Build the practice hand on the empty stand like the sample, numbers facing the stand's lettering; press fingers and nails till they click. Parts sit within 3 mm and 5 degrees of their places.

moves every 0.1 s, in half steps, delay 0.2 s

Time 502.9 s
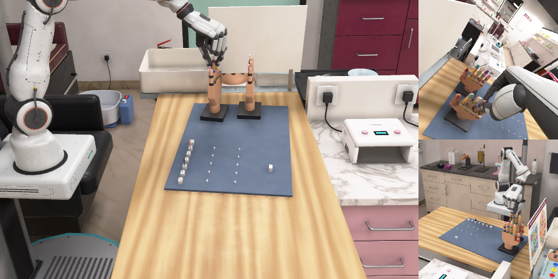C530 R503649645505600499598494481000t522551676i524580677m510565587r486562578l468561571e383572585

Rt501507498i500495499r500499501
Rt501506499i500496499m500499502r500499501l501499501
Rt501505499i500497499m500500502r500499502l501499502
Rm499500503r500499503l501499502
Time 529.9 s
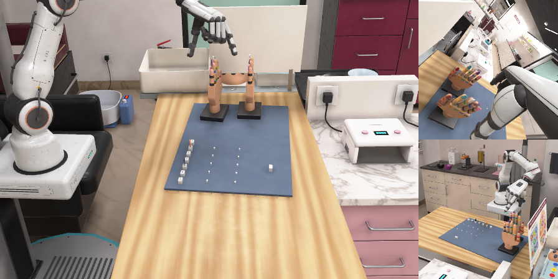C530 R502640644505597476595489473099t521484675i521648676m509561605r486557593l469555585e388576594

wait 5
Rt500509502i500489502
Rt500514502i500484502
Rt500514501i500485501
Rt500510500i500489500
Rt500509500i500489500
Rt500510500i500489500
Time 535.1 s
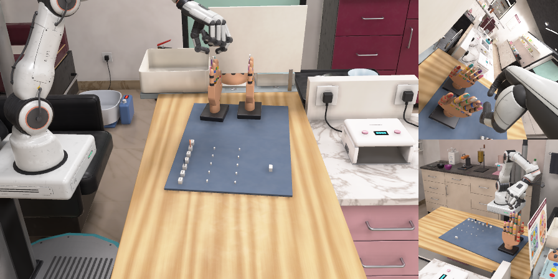C530 R502643644504597476596489473007t525546654i525588657m509561605r486557594l470556585e389577594

R499506499
R499504499
R499502499
hold
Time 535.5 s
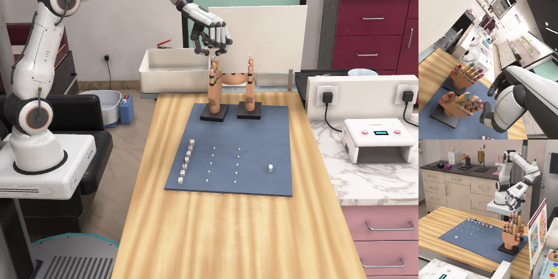C530 R502644644504597476596489473007t525546654i525588657m509561605r486557594l470556585e389577594

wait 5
R497506497
R496514496
R496516496
R497514497
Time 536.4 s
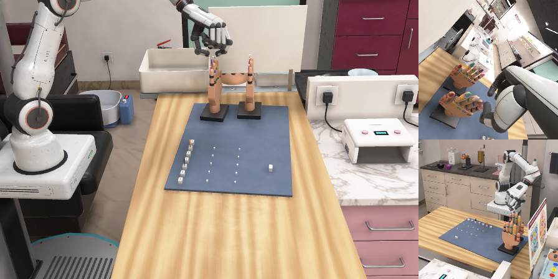C530 R502645644504597476596489473007t525546654i525588657m509561605r486557594l470556585e389577594

R499512499
R499508499
R497504497
R497502497
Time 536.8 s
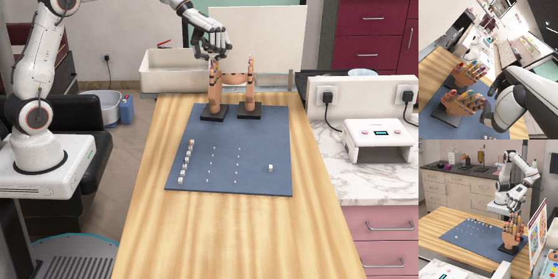C530 R502649644504597476596489473007t525546654i525588657m509561605r486557594l470556585e389577594

hold
hold
hold
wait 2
Rt500506500i501495500
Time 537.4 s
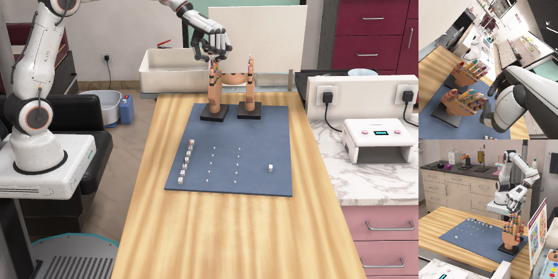C530 R502650644504597476596489473007t525546654i525588657m509561605r486557594l470556585e389577594

hold
Ri501495500
Rt500502500i500495500
Rt500502500i500495500
Rt500503500i501495500
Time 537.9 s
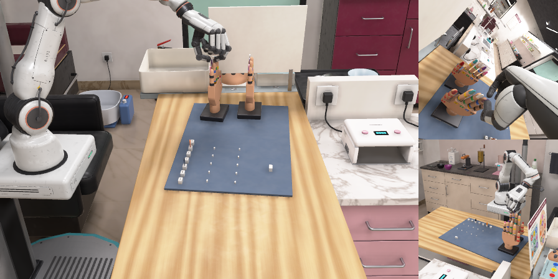C530 R502650644504597476596489473000t525551654i526582657m509561605r486557594l470556585e389577594

Rt500503500i501495500
Rt500504500i501495500
Rt500499500i500499500
Rt501508496i501492495m500500498r500500498l500500498
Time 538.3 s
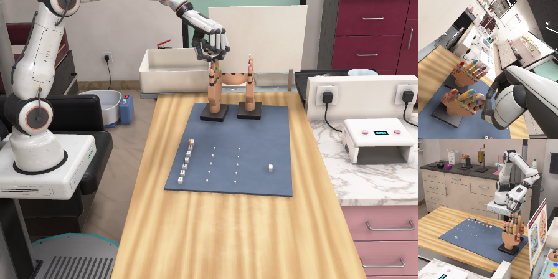C530 R502650644504597476596489473000t525554655i527576657m509561605r486557594l470556585e389577594

Rt502517490i503483488m500500496r500500496l501500496
Rt504524486i505478484m500500495r500500496
Rm500500495r500500496l501501496
R499496499501500499500t504524486i505478485m500500495r500500496l501501496
Rm500500496r500500496
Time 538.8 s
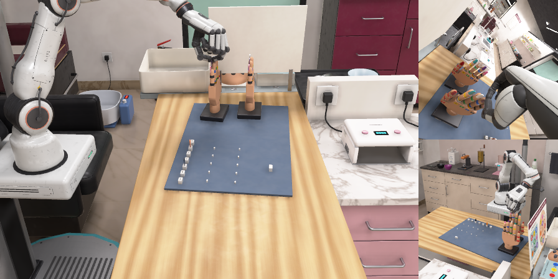C530 R502650644504597476596489473000t524556654i527574656m509562601r486557590l470556581e389577594

Rm500500496r499501496l500501497
R500496497500500500500m500500496r499501496l500501497
R503496497500500503500m500500496r500501496l500501497
R504496496501500504500m500501496r500501497l500501497
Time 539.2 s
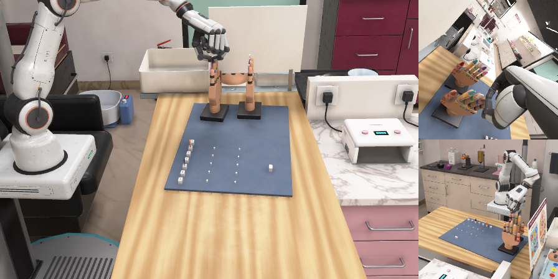C530 R502650644504597476596489472000t524556654i527574656m510562595r486557585l470557577e389577594

R507496496501500504500
R507496496501500504500m499502498r499502498l500501499
R507496496501500504500
R507496496501500504500
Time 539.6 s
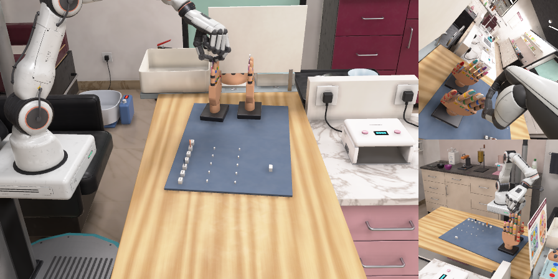C530 R503650644501597476596492472000t524556654i527574656m510563590r486558581l469559573e391577595

R507496496r500502499
R504496496501500501500
hold
hold
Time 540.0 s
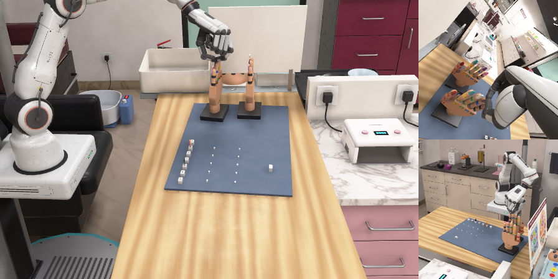C530 R505650643498597477596495472000t524556654i527574656m509564589r486560580l469559573e393579596

hold
R500496497501500501500
R503494497
R504494496501500501500
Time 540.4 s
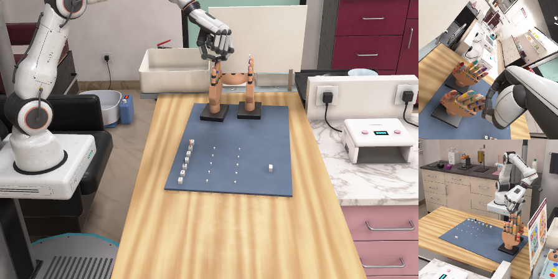C530 R505650643498597477596496472000t524556654i527574656m509564589r486561579l469559573e393579596

R504494496501500501500
hold
hold
R499498499500500500500
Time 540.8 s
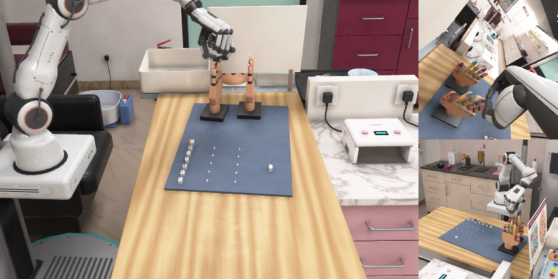C530 R506649643496597478596498472000t524556654i527574656m509564589r486561579l469559573e394579596

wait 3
R500496497501500501500
R503494497
R503494497500500503500
hold
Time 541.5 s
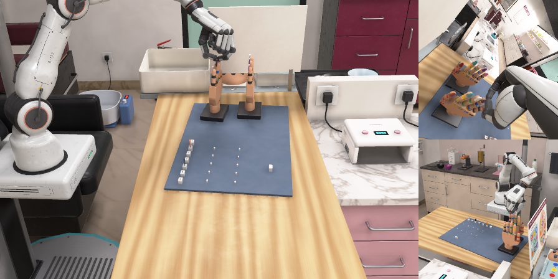C530 R506649643495598479596499472000t524556654i527574656m509564589r486561579l469559573e395580596

hold
hold
R502496496
R504494496501500501500
R504494496
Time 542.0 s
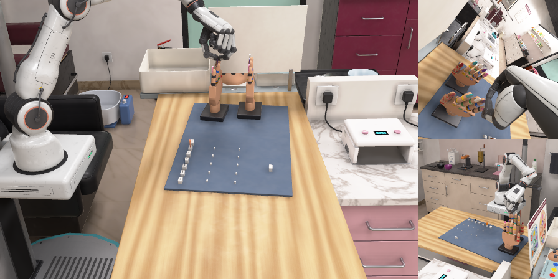C530 R507649643494597478596500472000t524556654i527574656m509564589r486561579l469559573e396580596

R503496497501500501500
hold
hold
R499498499500500500500
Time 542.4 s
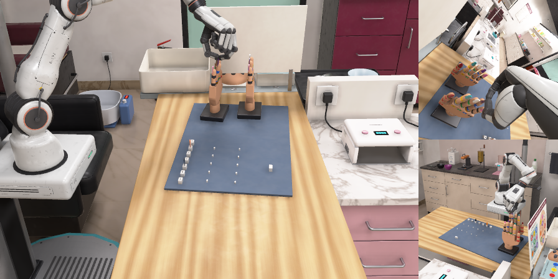C530 R508648642493597479596501472000t524556654i527574656m509564589r486561579l469559573e397581596

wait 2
R500496497
R500494497501500501500
R502494496
R503494497
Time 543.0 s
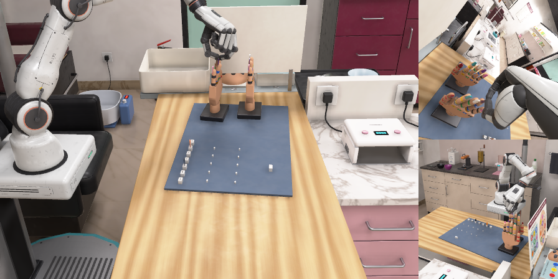C530 R508648642492597479596502472000t524556654i527574656m509564589r486561579l469559573e397581597

hold
hold
R497496497500500500500
hold
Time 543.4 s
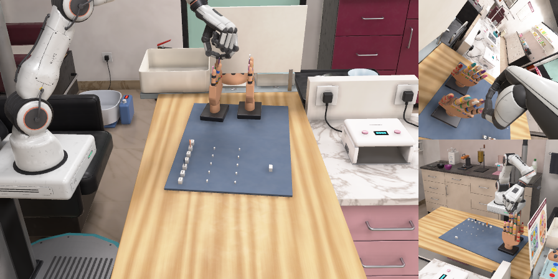C530 R509647642491597479596503472000t524556654i527574656m509564589r486561579l469559573e398581597

hold
R496498498499500499500
R492496500
R487496501499500496500
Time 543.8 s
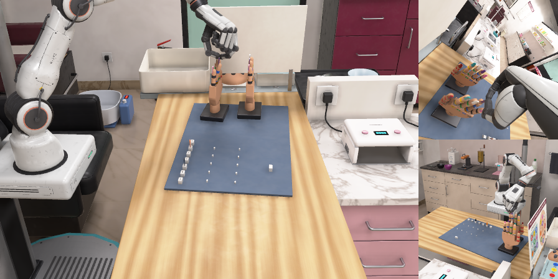C530 R508647642491597479596503472000t524556654i527574656m509564589r486561579l469559573e398581597

R486496502499500493500
R484498501499500493500
R484498501499500493500
R483496502499500493500
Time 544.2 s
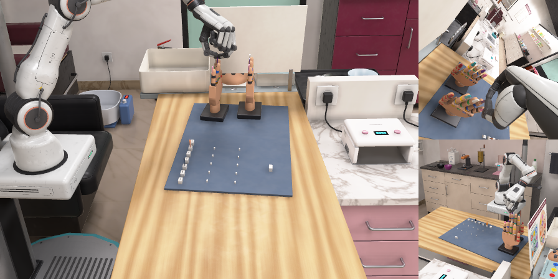C530 R507647643494597478596500472000t524556654i527574656m509564589r486561579l469559573e395580596

R483494502497500494500
R484490501497500494500
R484488501499500493500t505524486i505479486
R486482499499500493500
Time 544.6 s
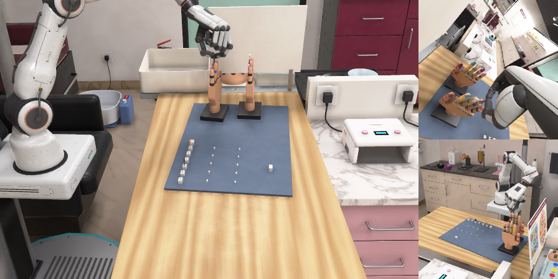C530 R504646644499597477596494473000t524556654i527574656m509564589r486561579l469559573e392578595

R487476501499500496500
R490478501
R493482501
R496488498500500500500
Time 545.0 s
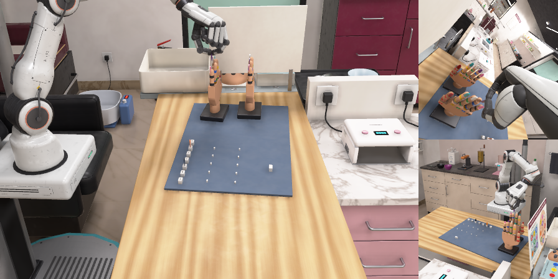C530 R501643644504597476596490473000t524556654i527574656m509564589r486561579l469559573e388576594

R497494497
hold
hold
hold
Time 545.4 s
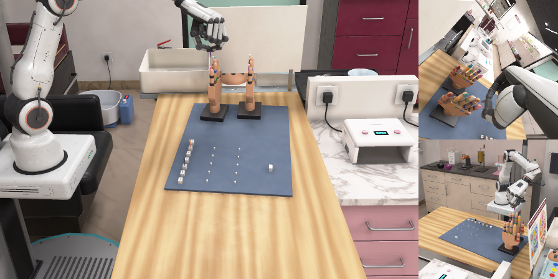C530 R501641644504597476596489473000t524556654i527574656m509564589r486561579l469559573e388576594

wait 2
R496490496
R495488491
R491498475
R485516460
R480530442500498500500
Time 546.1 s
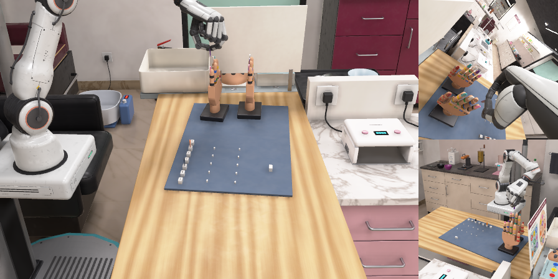C530 R500639643504597476596489473000t524556654i527574656m509564589r486561579l469559573e387576593

R477540432499496499500
R474550424500496500500
R472556421500496500500
R473560419
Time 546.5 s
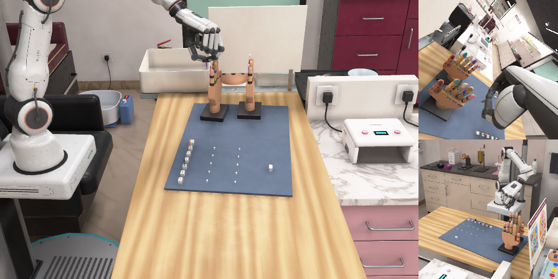C530 R496647630505597476596489475000t524556654i527574656m509564589r486561579l469559573e381572585

R472562421499496501500
R473564422
R474566424497496500500
R476570428
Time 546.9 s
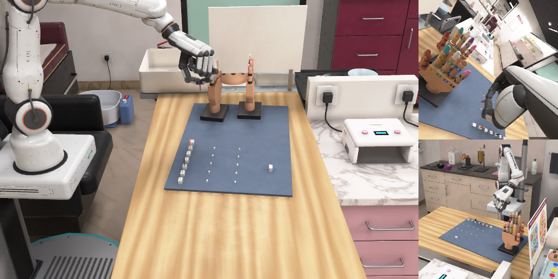C530 R490661613505597476597490478000t524556654i527574656m509564589r486561579l469559573e373568576

R477574432500498500500
R481574439500498500500
R483572451499496501500
R488564465
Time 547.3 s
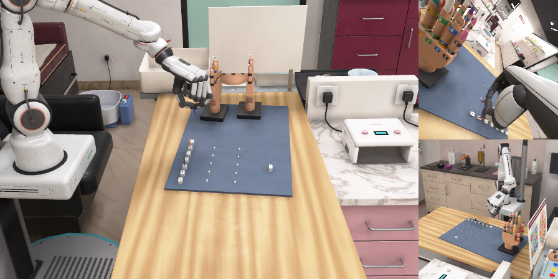C530 R485677598505597476597490480000t524556654i527574656m509564589r486561579l469559573e368567572

R491552478
R495536488499500499500
R499520496
R499508499
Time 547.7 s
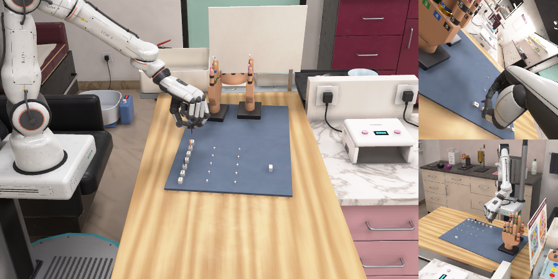C530 R482690592504597475598491481000t524556654i527574656m509564589r486561579l469559573e371568572

R499502499
hold
hold
hold
hold
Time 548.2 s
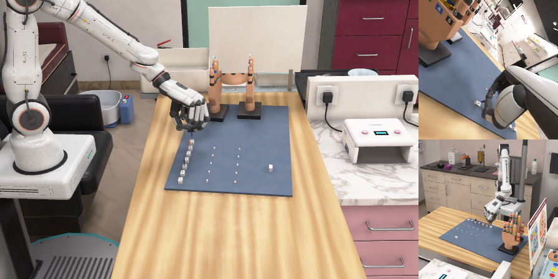C530 R482692592505597475598490482000t524556654i527574656m509564589r486561579l469559573e372568573

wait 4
R501500499
hold
hold
hold
R497504500496500501500
R499510501493500504500
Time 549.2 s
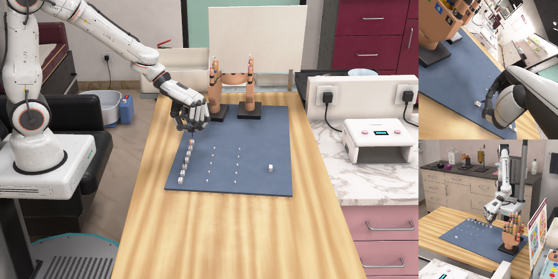C530 R483693592505597475598490482000t524556654i527574656m509564589r486561579l469559573e373568573

R501510501
R499508499
R499504499
R499502499
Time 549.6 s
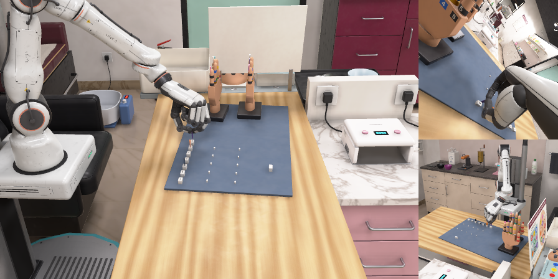C530 R483694592503596472598492482000t524556654i527574656m509564589r486561579l469559573e375569575

hold
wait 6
R496500498
hold
R496500498
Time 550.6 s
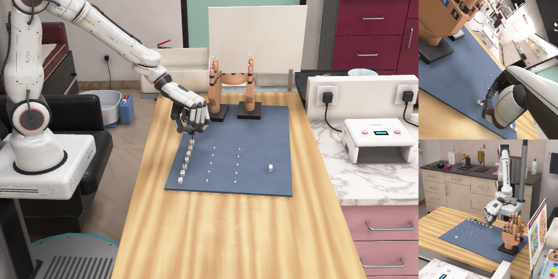C530 R483695592503596472598492482000t524556654i527574656m509564589r486561579l469559573e375569575

hold
R497500500
R499502499
hold
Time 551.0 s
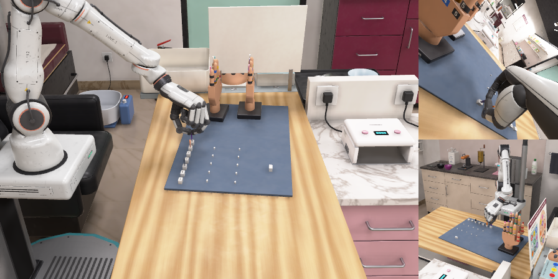C530 R482695592503596472598492482000t524556654i527574656m509564589r486561579l469559573e375569575

hold
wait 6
R499500499
R499502499
R499502499
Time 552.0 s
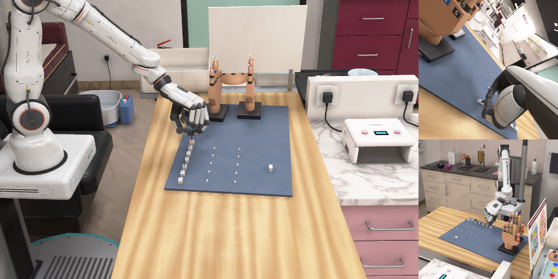C530 R482696592503596472598492482000t524556654i527574656m509564589r486561579l469559573e375569575

R499502499
hold
R499504499
hold
R497504497
hold
R497506500
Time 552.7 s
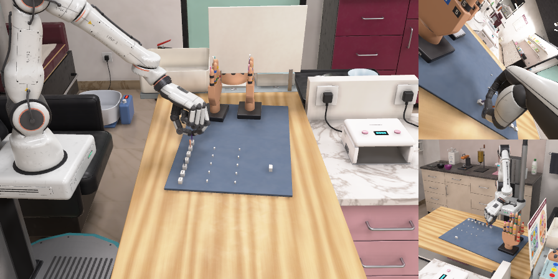C530 R482696592503596472598491482000t524556654i527574656m509564589r486561579l469559573e376569575

hold
hold
R497502497
R497500497
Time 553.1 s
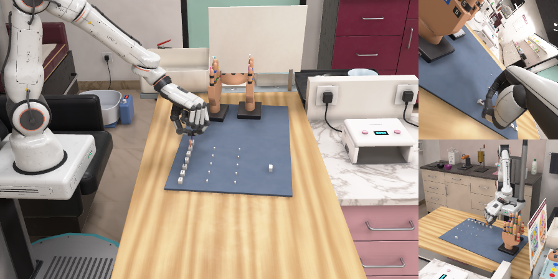C530 R482696592503596472598491482000t524556654i527574656m509564589r486561579l469559573e376569575

R499498499
R499496496
Rt506524485
R500498494
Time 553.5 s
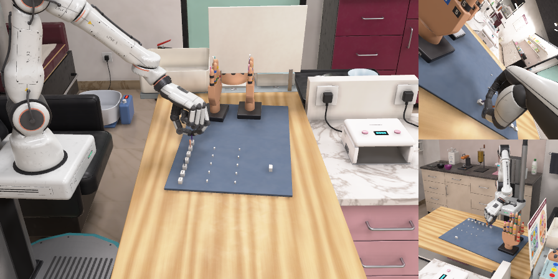C530 R482696592503596472598492482000t524556654i527574656m509564589r486561579l469559573e376569575

hold
R500500497
R499502499
hold
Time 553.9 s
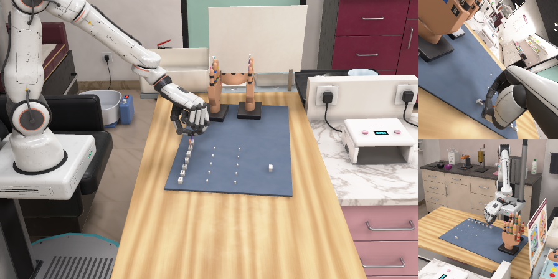C530 R482696591503596472598492482000t524556654i527574656m509564589r486561579l469559573e376569575

R499504499
hold
R499504499
R499504499
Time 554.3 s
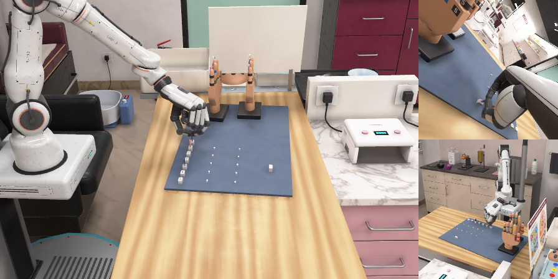C530 R482697591503596472598492482000t525556654i527574656m509564589r486561579l469559573e376569575

hold
R500502497
hold
hold
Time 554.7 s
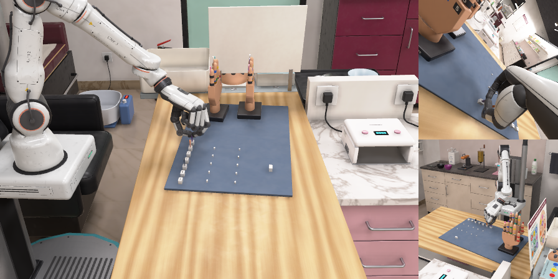C530 R482698591503596472598492482000t525556654i527574656m509564589r486561579l469559573e377569576

hold
R499502499
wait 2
R499500499t502513493i502489494
R499498499t499500500i500499500
Rt500499500i500501500
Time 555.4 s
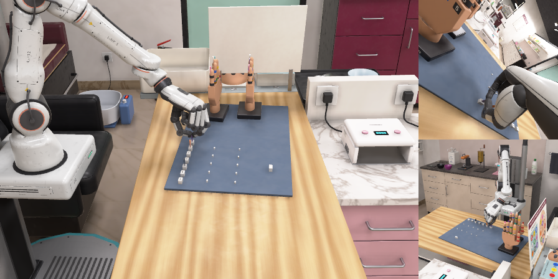C530 R482698591503596472598492482000t525556654i527574656m509564589r486561579l469559573e377569576

R499496499t500498500i500501500
R499490499t501498499i500502499
R499482499t501498499i500502499
R501466501500502500500t500491501i498511500m500498506r500498505l501498503
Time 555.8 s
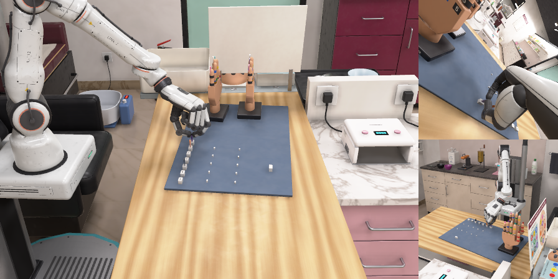C530 R482697591503596472598492482000t524554654i526576657m509564589r486561579l469559573e376569575

R503450506503502500500t500486502i498515501m500499506l501496505
R509436519506502500500t499490501m500499510r500496506l501498507
R515426535508504500500t500496500i499506500m500500509r500498507
R521422551510506502500m500500508r500499506l500500503
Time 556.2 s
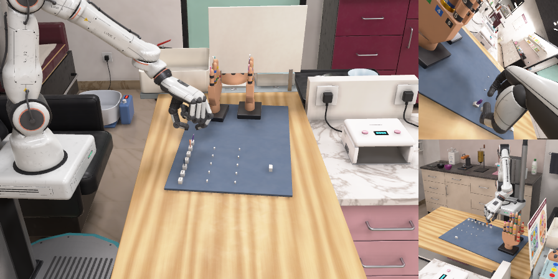C530 R483689592503596473598492481012t524542655i525589657m509563595r486559584l469556577e373568574

R525424561510506502500m500500503r500501505l500500502
R526428565511506501500m500500503r500500503l500500502
R529432568513506502500r500500503l501500502
R530434570513506502500l501500502
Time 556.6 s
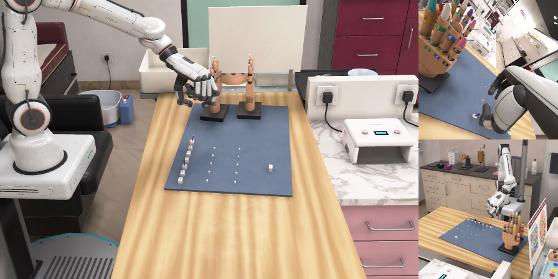C530 R488672604502598480597493476015t524541655i524593657m509562603r486557592l469556581e371568573

R531438574514506501500
R530442575513506499500l500499501
R531444574513506499500
R530448572513506499500
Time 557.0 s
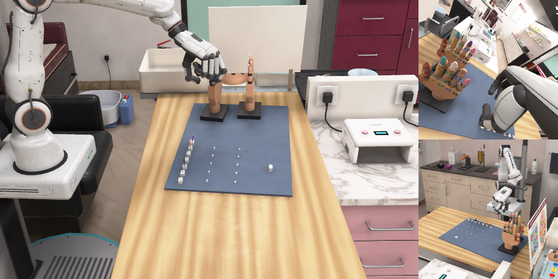C530 R495659621500599489596496471015t524541655i524593657m509562605r486557594l470556584e376569578

R528454567511504498500
R522462558509502498500
R517472543507502499500
R513484529507502499500
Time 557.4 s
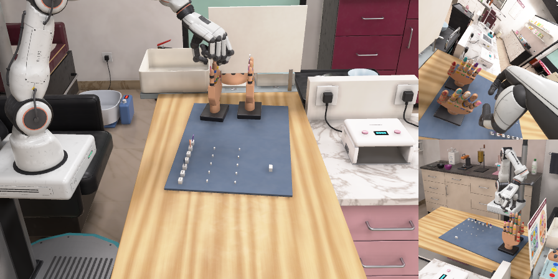C530 R502648637501600496594498467015t524541655i524593657m509562605r486557594l469555584e384572584

R506492516
R503496506
hold
hold
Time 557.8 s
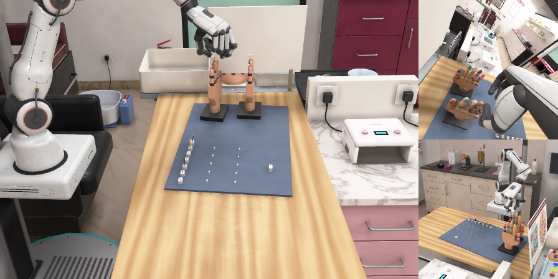C530 R505645643501600500594499466015t524541655i524593657m509562605r486557594l469555584e387574588

hold
hold
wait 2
R501506499503500503500
R503514497503502506500
